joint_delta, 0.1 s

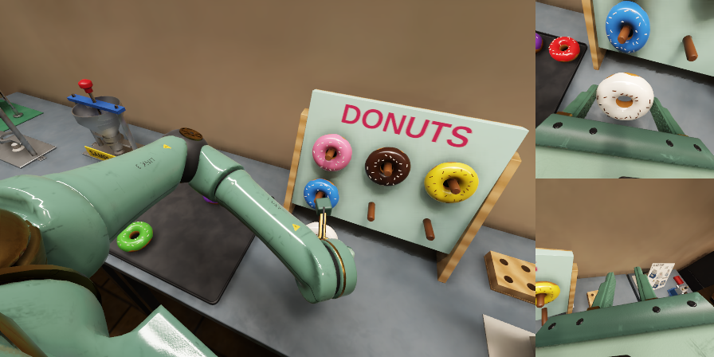R joints 116 30 -94 111 92 -137 -77, 569 -183 483, 83 -44 -35, -11 -73 68, 34. L joints 74 28 -104 122 70 -129 158, 434 130 129, 64 24 -73, 27 -96 -9, 89. Torso joints 373. Base. Head 35 44. Camera 122 47 614, 59 41 -69, 57 -82 0

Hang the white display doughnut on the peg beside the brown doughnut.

R500500501500500500499500 L519431474450469465489494 E499500
